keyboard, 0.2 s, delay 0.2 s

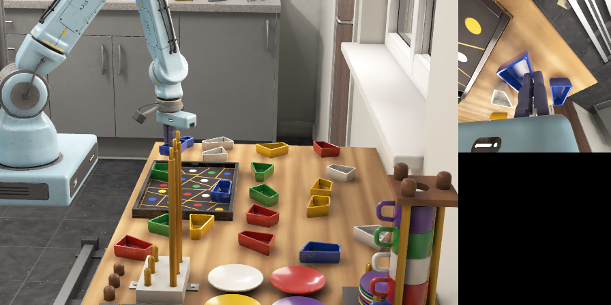R -150 628 1900, 0 100 0, -79 0 62, 3. Base. Camera 678, 0 33 95, 100 -1 0

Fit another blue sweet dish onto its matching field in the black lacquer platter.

> d5 r7 s13 e13 x3
